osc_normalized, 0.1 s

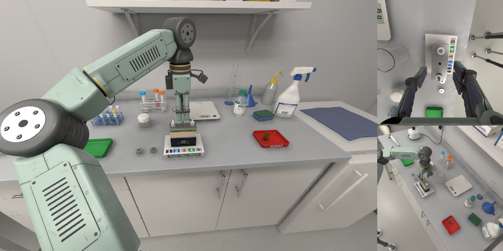R 656 -183 164, 0 0 -100, -97 25 0, 57. Base. Camera 237 -34 420, 76 -32 -57, -39 -92 0

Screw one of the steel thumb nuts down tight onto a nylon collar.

[0.013, 0.101, 0.013, -0.006, 0.002, 0.209, 0.04, 0.000, 0.000, 0.000]
